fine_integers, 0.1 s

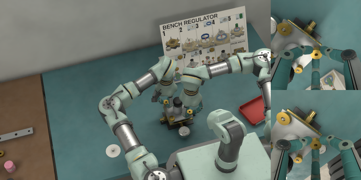R 440 -42 93, 0 0 -100, -99 -16 0, 18, tips 0 -18 145, 15 8 145, -15 8 145. L 521 40 94, 0 0 -100, 36 93 0, 19, tips 0 18 145, 15 -7 145, -15 -9 146. Base. Camera -473 340 1523, 61 -10 -79, -26 -96 -7
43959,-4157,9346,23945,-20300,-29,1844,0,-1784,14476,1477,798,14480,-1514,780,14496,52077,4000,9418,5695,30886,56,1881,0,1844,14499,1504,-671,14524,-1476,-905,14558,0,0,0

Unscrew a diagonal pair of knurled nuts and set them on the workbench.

43755,-4695,11023,22142,-22367,-21,348,0,-793,13993,89,101,13694,-61,-32,13669,52445,4469,11086,8368,30278,52,342,0,1189,14199,492,-263,14019,-452,-308,14039,-8,2,0
